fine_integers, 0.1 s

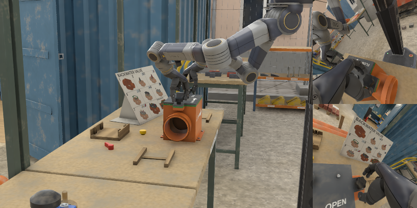R 484 -135 205, 1 1 -100, 79 -61 0, 51, tips 12 16 124, 24 83 125, 7 83 125, -10 40 62, -22 39 56. L 493 121 204, 0 1 -100, 62 79 0, 47, tips 16 -16 124, 24 -78 125, 6 -78 125, -10 -40 62, -21 -39 55. Base. Camera 207 1780 544, 22 -95 -21, -97 -23 0
48359,-13508,20494,-28160,-13782,-141,5135,1242,1646,12435,2381,8292,12483,661,8270,12475,-992,4019,6161,-2194,3917,5559,49311,12108,20411,-10236,-29694,-81,4709,1613,-1617,12422,2356,-7839,12493,592,-7812,12511,-1000,-4025,6172,-2138,-3948,5546,0,0,0

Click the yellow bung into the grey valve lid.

48447,-13239,20441,-28203,-13810,-29,4670,1428,1620,12442,2381,7792,12583,595,7727,12510,-991,4010,6297,-2185,4012,5812,49429,12340,20348,-10215,-29695,-57,4647,1560,-1632,12423,2301,-7749,12522,582,-7804,12505,-997,-4010,6297,-2045,-3770,5767,6,-13,13
